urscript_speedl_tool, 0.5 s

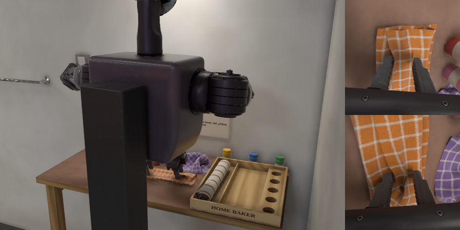R 27 645 1309, 14 93 35, 33 -37 87, 30. L -105 645 1345, 14 93 35, 33 -37 87, 30. Base. Camera 672, 0 28 96, 100 0 0

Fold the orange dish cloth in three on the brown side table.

speedl(in_tool([0.000, -0.010, -0.019, 0.00, 0.00, 0.00]), a=5) # right
rq_move(185) # right
speedl(in_tool([0.001, -0.010, -0.021, 0.00, 0.00, 0.00]), a=5) # left
rq_move(186) # left
set_base([0.000, 0.000, 0.000])
